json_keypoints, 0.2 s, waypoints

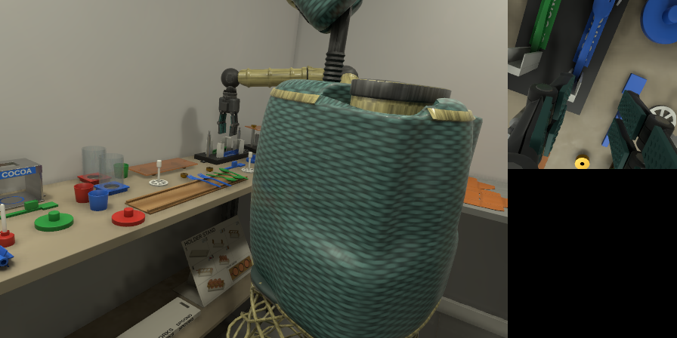R 774 -238 151, 2 -3 -100, -92 -39 0, 46. Base. Camera -468 664 404, 73 -63 -26, -63 -77 10
{"arm": {"points": [771.6, -233.8, 271.0, 803.7, -224.9, 151.2, 743.3, -250.7, 151.1]}, "base": [0.0, 0.0, 0.000]}

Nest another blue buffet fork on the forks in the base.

{"arm": {"points": [728.5, -194.2, 288.7, 757.8, -178.2, 168.9, 704.8, -216.9, 168.7]}, "base": [0.1, 0.0, 0.000]}
